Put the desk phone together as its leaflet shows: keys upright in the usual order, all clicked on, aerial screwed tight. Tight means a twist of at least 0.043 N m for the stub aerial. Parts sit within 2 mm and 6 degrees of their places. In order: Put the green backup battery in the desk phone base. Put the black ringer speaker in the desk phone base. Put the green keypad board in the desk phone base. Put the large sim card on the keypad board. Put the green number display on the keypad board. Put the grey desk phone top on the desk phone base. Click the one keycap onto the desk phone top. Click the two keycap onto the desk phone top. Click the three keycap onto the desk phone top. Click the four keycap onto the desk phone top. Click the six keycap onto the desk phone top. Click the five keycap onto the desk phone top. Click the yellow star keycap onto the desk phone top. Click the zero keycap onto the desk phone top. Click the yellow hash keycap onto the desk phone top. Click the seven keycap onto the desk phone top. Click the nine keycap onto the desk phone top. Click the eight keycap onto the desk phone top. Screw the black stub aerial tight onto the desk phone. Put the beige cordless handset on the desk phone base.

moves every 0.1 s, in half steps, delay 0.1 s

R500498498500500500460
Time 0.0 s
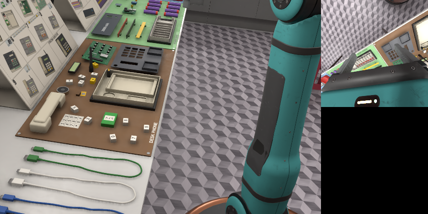C535 R539611565500600500454500411110

R496496486500500500460
R488494470500498500472
R473498444500494500500
R457504420500492500500
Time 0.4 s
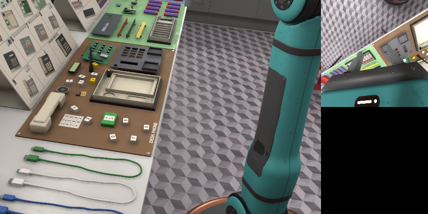C535 R537611562500600500455500411067

R447512403500490500500
R445514395500490500500
R445518393500490502500
R443522393500490502500
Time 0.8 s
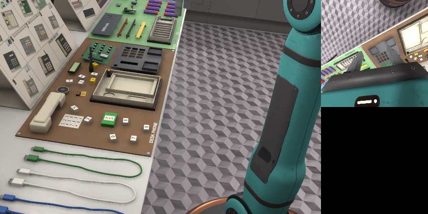C535 R526614541501600500461500408067

R443524391500490502500
R443524391500490500500
R443524393500490500500
R443526395498490502500
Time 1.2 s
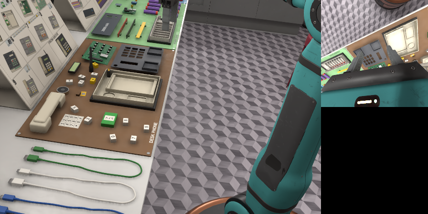C535 R515619521501600501468501405067

R443528395498490502500
R443530395498490502500
R443532393500490502500
R443534395500490502500
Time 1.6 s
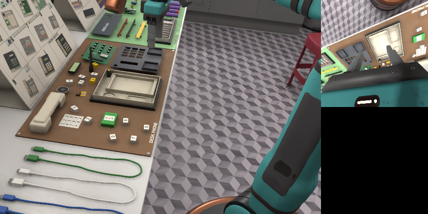C535 R506624504501600500473501404067

R445536395498490502500
R445540397498490502500
R445544399498490502500
R445544399498490502500
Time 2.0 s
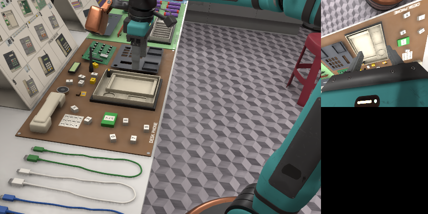C535 R494633482500600501481501402067

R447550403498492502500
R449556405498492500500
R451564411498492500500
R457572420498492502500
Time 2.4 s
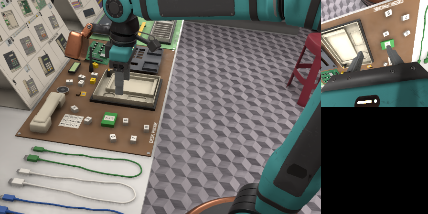C535 R486641467501600501485501401067

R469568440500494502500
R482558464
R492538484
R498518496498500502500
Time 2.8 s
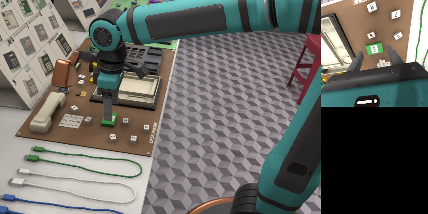C535 R480654456501600501489501401067

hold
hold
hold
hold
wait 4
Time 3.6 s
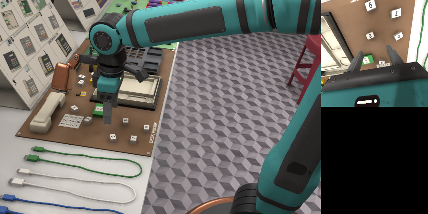C535 R480655456500600500489500401067

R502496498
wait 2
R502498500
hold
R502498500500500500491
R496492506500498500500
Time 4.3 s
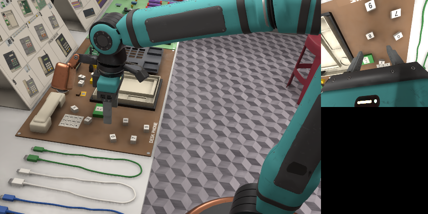C535 R480655456500600500489500401066

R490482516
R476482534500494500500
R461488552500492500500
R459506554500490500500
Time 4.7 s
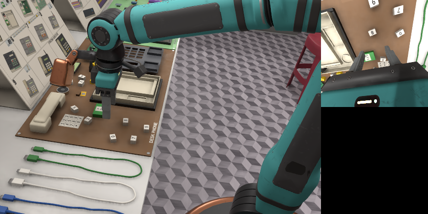C535 R477652460500600500491500400058

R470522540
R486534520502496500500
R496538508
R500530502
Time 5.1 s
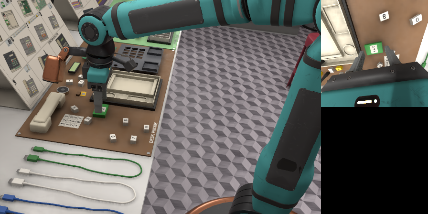C535 R472657467500600500495500400058

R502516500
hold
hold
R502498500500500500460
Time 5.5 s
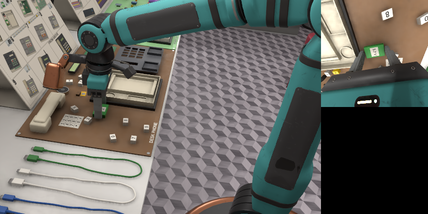C535 R472661468500600500495500400058

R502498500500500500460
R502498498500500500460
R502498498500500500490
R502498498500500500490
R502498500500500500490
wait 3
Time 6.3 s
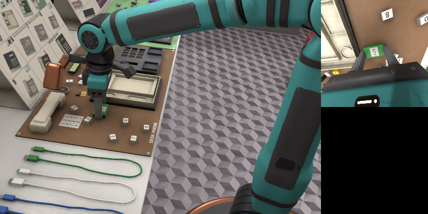C535 R472661468500600500495500400053

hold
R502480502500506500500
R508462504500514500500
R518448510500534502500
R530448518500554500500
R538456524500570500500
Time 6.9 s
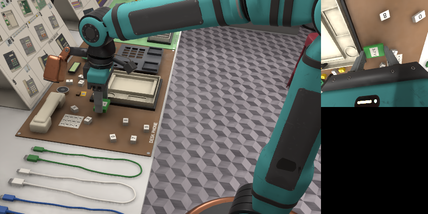C535 R473655468500600500486500401053

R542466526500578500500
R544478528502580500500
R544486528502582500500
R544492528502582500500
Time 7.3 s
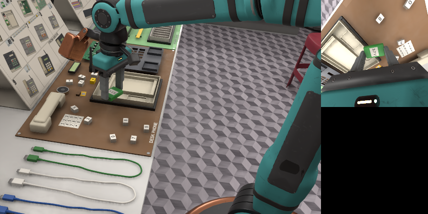C535 R481648474500600500435500424053

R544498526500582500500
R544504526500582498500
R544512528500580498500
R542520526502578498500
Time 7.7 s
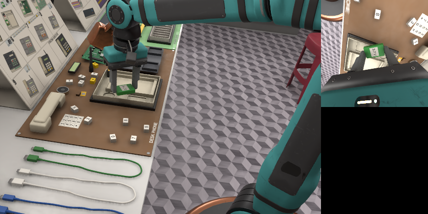C535 R489648479500600500407499462053

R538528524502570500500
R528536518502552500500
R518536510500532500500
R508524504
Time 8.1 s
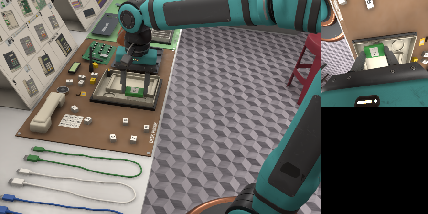C535 R495654483500600500400500507053

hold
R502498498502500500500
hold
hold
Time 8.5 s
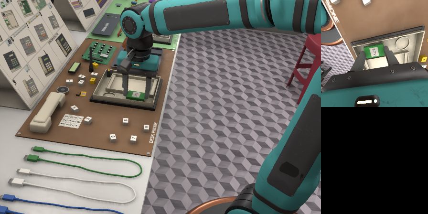C535 R496657484500600500401500513053

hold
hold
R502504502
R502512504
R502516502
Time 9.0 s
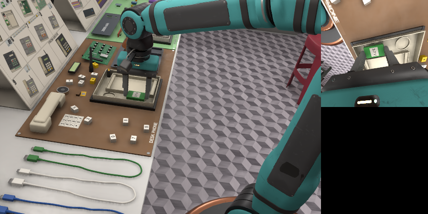C535 R496657484500600501401500513053

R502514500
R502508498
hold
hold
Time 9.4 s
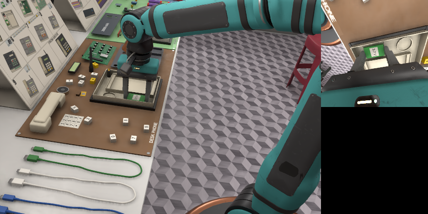C535 R496660484500600501401500513053

hold
R500500500500500500510
R500498500500500500506
hold
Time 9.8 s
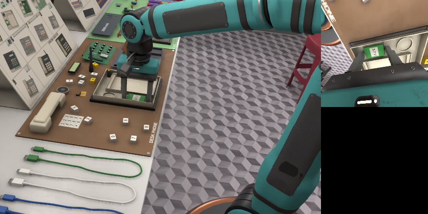C535 R496660484500600500401500513061

hold
R502498498
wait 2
R500484500
R494472500500498500500
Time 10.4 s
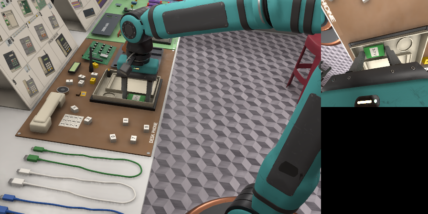C535 R496660484500600500401500513059

R470464502500496500500
R442468505500492500500
R412476509500488500500
R394482509500486500490
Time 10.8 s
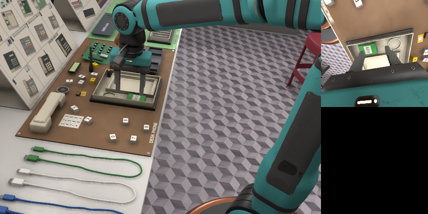C535 R489654485500600501400500509059

R384488511500484500500
R382492511500484502500
R382496511500484502500
R384498511500484502500
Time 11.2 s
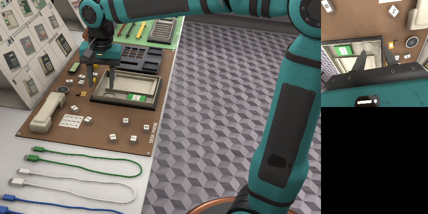C535 R465652487501600501400501498049

R388502511498484502500
R396506511498486502500
R418510507500490502500
R444512505500492500500
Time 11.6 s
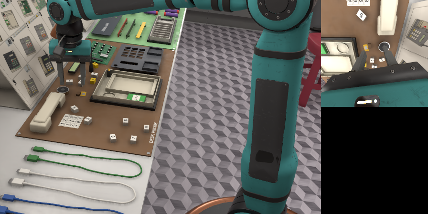C535 R447653489501600500401501489049

R474506502
R490502500
hold
hold
R502498500
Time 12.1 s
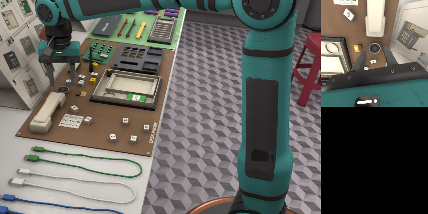C535 R441655489501600500401501486049

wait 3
R500508500
R500518500
R500526500
R502524500500500502500
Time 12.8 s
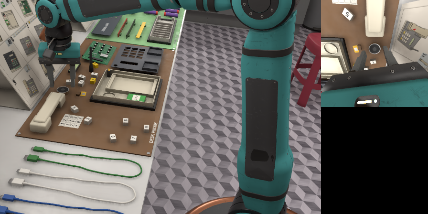C535 R441657490501600500401501487049

R502514500
hold
R502498498
R502498498500500500460
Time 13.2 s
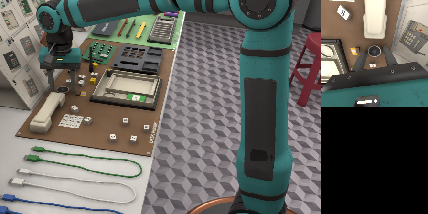C535 R441660490500600500401500487049

R502498498500500500460
R502498500500500500460
hold
hold
hold
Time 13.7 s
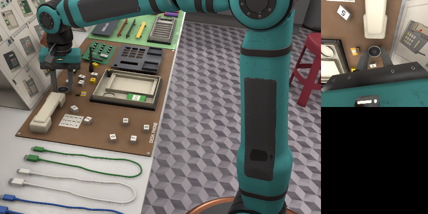C535 R441660490500600500401500487034

R506484498500502500500
R518468498500504500500
R544456496502510500500
R572458493502516500500
R596466491500520500500
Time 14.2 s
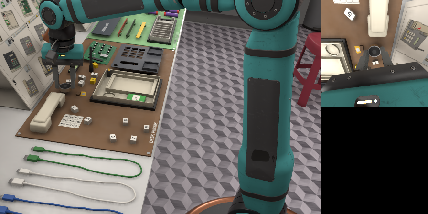C535 R444656490500600500401500490034

R608476491500524500500
R610490491500524500500
R604498491500522498500
R584508493500518498500
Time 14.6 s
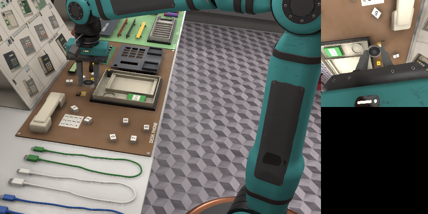C535 R463651488499600500400499504034

R562514495500514498500
R534522496
R514524498
R504518498
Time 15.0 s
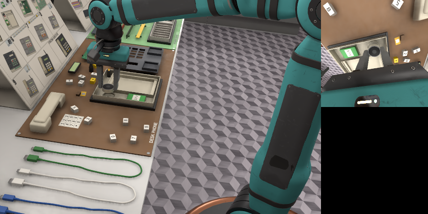C535 R476655487500600500401500514034

hold
hold
hold
hold
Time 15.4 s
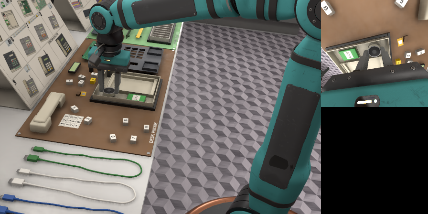C535 R476657487500600500401500514034

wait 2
R500504500
R500510500
R500516500
R500514498
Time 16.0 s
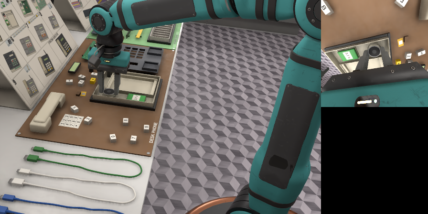C535 R476658487500600500401500514034

R500510498
hold
hold
R502498500500500500510
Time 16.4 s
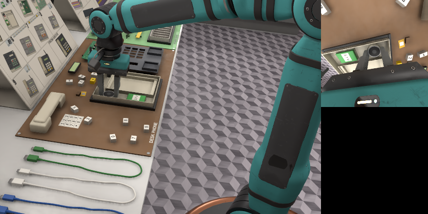C535 R476660487500600500401500514034

R502498500500500500507
hold
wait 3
R504482506
R508468518500500502500
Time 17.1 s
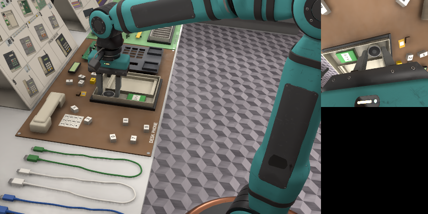C535 R476660487500600500401500514041

R518458544500500504500
R525458568500500504500
R525462592502500506500
R521470604502500506497
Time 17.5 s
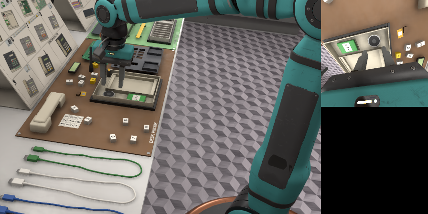C535 R479652497498600500401498514041

R513478610502500508500
R501486612502500508500
R489490610502500508500
R477494610502500506500
